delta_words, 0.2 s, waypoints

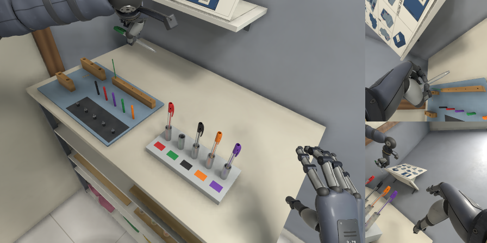R 258 372 216, -6 42 90, -4 -91 42, 96, tips 15 -12 123, 21 106 124, 4 106 125, -13 107 122, -28 104 102. L -119 309 609, -30 93 22, -23 16 -96, 0, tips 18 -36 106, 19 -54 108, 7 -44 64, -10 -42 58, -21 -41 52. Base. Camera 553, 6 72 69, 100 -8 0

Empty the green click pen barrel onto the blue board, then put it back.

R right 0t500500500i500500500m500500500r500500500l500500500 L right 11 up 4 near 13 cw 9 tipleft 5 open 1t501496498i501505497m500500500r500500500l501500500 B500500500
